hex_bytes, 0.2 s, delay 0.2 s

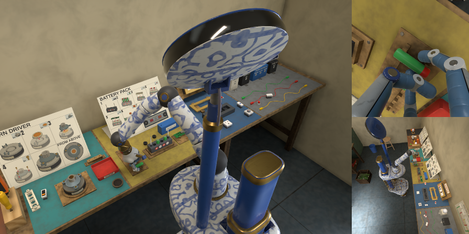R -210 1107 978, 26 95 20, -77 32 -55, 33, tips 0 28 103, 20 11 147, -20 11 147. Base. Camera 1138, 0 62 78, 100 0 0

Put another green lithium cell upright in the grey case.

800800800800800800D8F80080080078C7C68078677BF807800800800
